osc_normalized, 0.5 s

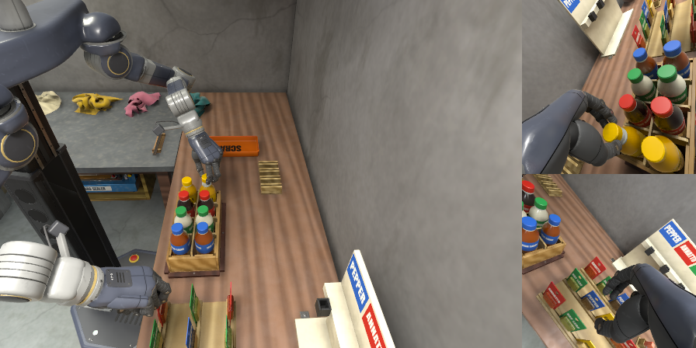R 390 -371 244, 0 -1 -100, 84 55 0, 37, tips 15 21 125, 23 73 125, 6 73 126, -10 40 66, -21 39 60. L 387 77 176, 0 -3 -100, -82 57 -1, 23, tips 15 -27 124, 24 -65 126, 6 -66 125, -10 -43 56, -22 -41 51. Base. Camera 636 -624 834, -8 75 -66, 99 14 4

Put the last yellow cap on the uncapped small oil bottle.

[0.000, 0.000, 0.000, 0.000, 0.000, 0.000, 0.22, 0.000, 0.000, 0.000, 0.000, 0.000, 0.000, 0.000, 0.000, 0.000, 0.000, 0.000, 0.000, 0.000, 0.000, 0.000, -0.002, 0.004, -0.084, -0.005, 0.003, 0.001, 0.35, -0.006, 0.124, 0.026, 0.006, -0.072, 0.012, 0.001, -0.068, 0.013, 0.000, 0.000, 0.000, 0.000, 0.000, 0.000, 0.000, 0.000, 0.000]
